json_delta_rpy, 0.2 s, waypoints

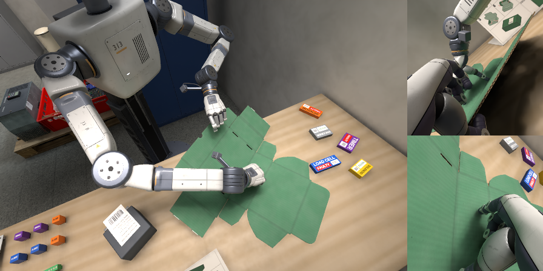R 633 -76 13, -6 3 -100, 41 91 0, 72, tips 15 -12 123, 15 107 123, 6 43 75, -10 40 67, -21 39 60. L 437 13 120, 29 -31 -90, -62 66 -43, 26, tips 16 -18 106, 16 -76 107, 6 -44 74, -10 -40 66, -22 -39 60. Base. Camera 716 -387 726, -39 46 -79, 84 53 -11

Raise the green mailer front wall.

{"right": {"position": {"x": 0.2, "y": -0.2, "z": -8.3}, "rotation": {"roll": 0.2, "pitch": -0.1, "yaw": 0.3}, "grip": 0.59, "thumb": {"thumb_x": 0.1, "thumb_y": 3.6, "thumb_z": 1.1}, "index": {"index_x": 1.1, "index_y": -0.2, "index_z": -0.1}, "middle": {"middle_x": 0.0, "middle_y": 0.5, "middle_z": 0.0}, "ring": {"ring_x": -0.1, "ring_y": 0.0, "ring_z": 0.2}, "little": {"little_x": 0.1, "little_y": 0.1, "little_z": -0.2}}, "left": {"position": {"x": -10.3, "y": 0.0, "z": -17.9}, "rotation": {"roll": 0.1, "pitch": 0.2, "yaw": -0.3}, "thumb": {"thumb_x": -0.3, "thumb_y": -0.2, "thumb_z": -0.1}, "index": {"index_x": -0.2, "index_y": -0.6, "index_z": 0.2}, "middle": {"middle_x": 0.2, "middle_y": 0.0, "middle_z": 0.3}, "ring": {"ring_x": -0.1, "ring_y": -0.1, "ring_z": -0.1}, "little": {"little_x": 1.0, "little_y": 0.1, "little_z": -0.5}}, "base": {"forward": -0.1, "left": 0.1, "turn_left": 0.0}}
